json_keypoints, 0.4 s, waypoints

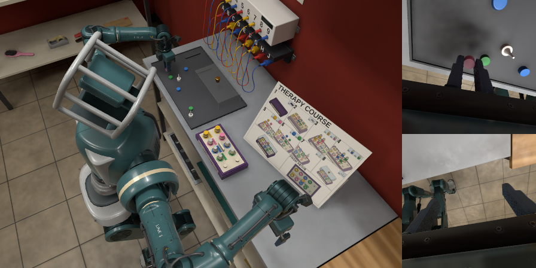R 321 -452 1048, 0 0 -100, 0 -100 0, 110. L 378 476 853, 0 0 -100, 9 -100 0, 19. Base. Camera 20 -622 1937, 25 50 -83, 89 -45 0
{"right": {"points": [320.7, -452.3, 1168.3, 320.7, -387.3, 1048.3, 320.7, -517.3, 1048.3]}, "left": {"points": [377.6, 476.0, 972.7, 379.5, 456.7, 852.7, 375.9, 495.5, 852.7]}, "base": [0.0, 0.0, 0.000]}

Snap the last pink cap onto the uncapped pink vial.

{"right": {"points": [320.7, -452.5, 1168.2, 320.7, -387.5, 1048.2, 320.7, -517.5, 1048.2]}, "left": {"points": [376.6, 395.1, 1010.1, 377.8, 380.7, 890.1, 375.5, 409.8, 890.1]}, "base": [0.0, 0.1, 0.000]}
